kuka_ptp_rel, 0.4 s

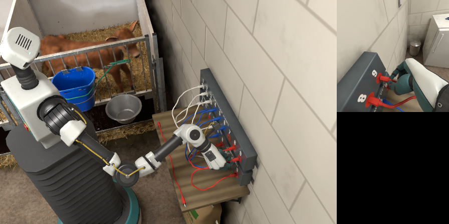R joints 19 48 85 5 -82 127, 488 -651 207, 67 -18 -72, -42 -89 -17, 0, tips 15 37 123, 17 56 124, 6 44 72, -10 40 64, -21 40 58. Torso joints 427. Base. Camera -142 -1088 1350, 40 54 -74, 76 -64 -5

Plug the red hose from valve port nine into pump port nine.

PTP_REL {A1 2.78, A2 -1.70, A3 -2.46, A4 -1.62, A5 0.41, A6 -1.88}
GRIP(0.1)
SET_thumb({thumb_x 0.5, thumb_y 5.4, thumb_z -2.4})
SET_index({index_x 0.8, index_y -5.4, index_z -2.5})
SET_middle({middle_x 0.1, middle_y 0.1, middle_z -4.5})
SET_ring({ring_x 0.1, ring_y 0.2, ring_z -3.6})
SET_little({little_x 0.5, little_y -0.2, little_z -2.5})
